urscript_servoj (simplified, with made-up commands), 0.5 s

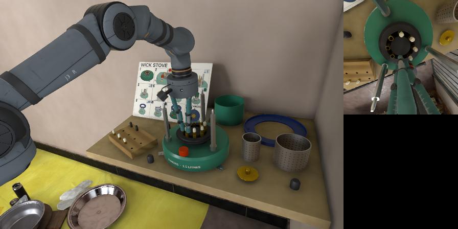R joints 5 8 62 56 -20 73 -53, 699 -119 125, 1 0 -100, 35 -94 0, 18. Torso joints 812. Base. Camera 119 -401 523, 77 45 -46, 45 -89 -11
servoj([0.0804, 0.1404, 1.0758, 0.9692, -0.3499, 1.2817, -0.9337])
rq_move(220)
set_torso([0.812])
set_base([0.000, 0.000, 0.0000])

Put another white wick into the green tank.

servoj([0.0874, 0.1283, 1.0373, 0.9582, -0.3814, 1.3524, -0.9500])
rq_move(207)
